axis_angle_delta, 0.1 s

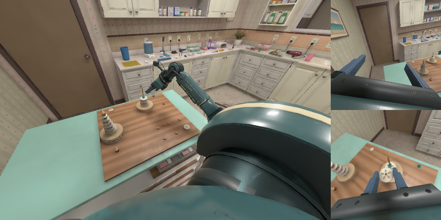R 578 -382 1034, 66 34 -67, 45 -89 0, 38. L 338 367 1315, 93 -35 -7, -35 -86 -38, 110. Base. Head -43 40. Camera 92 -58 1361, 56 -52 -64, -68 -73 0

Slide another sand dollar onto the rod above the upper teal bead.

right position: 1.6 -0.7 1.3; rotation: -0.01 0.43 0.90 1.7; gripper: 3.5
left position: 0.0 0.0 0.0
base: 0.0 0.0 0.0
